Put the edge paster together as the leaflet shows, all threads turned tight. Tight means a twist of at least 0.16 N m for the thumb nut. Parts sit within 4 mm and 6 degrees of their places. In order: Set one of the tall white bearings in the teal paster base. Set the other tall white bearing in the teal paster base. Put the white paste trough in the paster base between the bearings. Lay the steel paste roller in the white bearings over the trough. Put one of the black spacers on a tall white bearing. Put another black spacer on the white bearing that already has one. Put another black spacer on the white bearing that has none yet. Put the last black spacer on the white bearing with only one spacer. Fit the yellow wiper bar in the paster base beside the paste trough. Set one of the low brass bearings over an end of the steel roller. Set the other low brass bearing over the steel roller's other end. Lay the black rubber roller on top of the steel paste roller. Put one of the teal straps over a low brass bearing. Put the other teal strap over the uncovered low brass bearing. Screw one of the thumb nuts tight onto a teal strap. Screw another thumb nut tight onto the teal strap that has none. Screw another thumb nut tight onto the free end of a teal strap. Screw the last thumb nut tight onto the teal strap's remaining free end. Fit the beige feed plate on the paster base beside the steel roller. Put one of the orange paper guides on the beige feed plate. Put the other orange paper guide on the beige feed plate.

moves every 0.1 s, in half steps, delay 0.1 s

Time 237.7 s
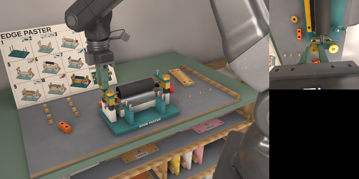C529 R470594426500600500549500413024e520474378

R502498500500532500500
R502498500500566500500
R502498500500580500500
R502498500500576500500
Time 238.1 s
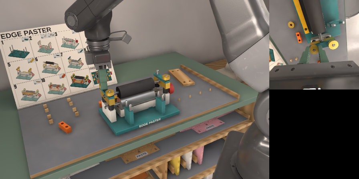C529 R470594426500600500528500404024e520474378

R502498500500548500500
hold
hold
hold
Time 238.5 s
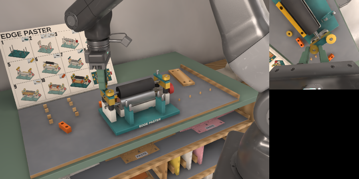C529 R470594426500600500493500400025e520474378

R500500500500502500510
R500500500500502500508
hold
hold
R502500500
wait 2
